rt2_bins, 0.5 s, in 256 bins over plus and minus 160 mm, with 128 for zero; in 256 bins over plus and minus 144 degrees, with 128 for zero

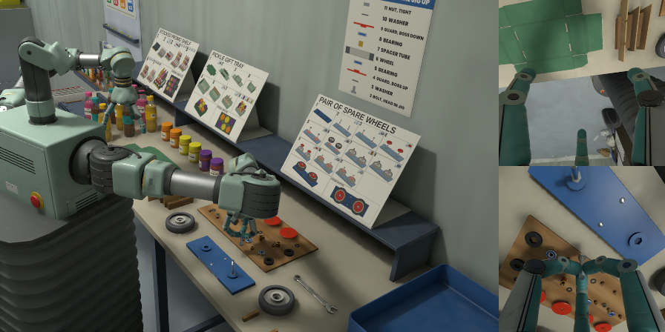R 374 -389 58, 0 -1 -100, 21 98 -1, 3, tips 0 -9 131, 8 5 132, -8 5 132. L 479 191 250, 0 0 -100, 0 -100 0, 142, tips 0 82 147, 71 -41 147, -71 -41 147. Base. Camera -640 -1026 923, 76 46 -46, 54 -84 4

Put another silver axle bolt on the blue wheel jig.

0 93 185 125 128 128 128 255 128 128 128 128 128 128 128 128 128 128 128 128 128 128 128 0 128 128 128 128 128 128 128 128 128 128 128 128
